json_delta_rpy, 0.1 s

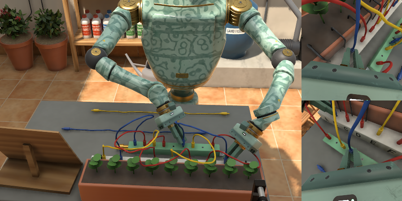R 543 10 62, 51 50 -71, 70 -71 0, 11. L 644 179 70, 37 -61 -70, -85 -53 0, 11. Base. Camera 1610 26 993, -81 -10 -57, -10 99 -3

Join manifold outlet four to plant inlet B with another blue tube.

{"right": {"grip": 0.00}, "left": {"grip": 0.00}}
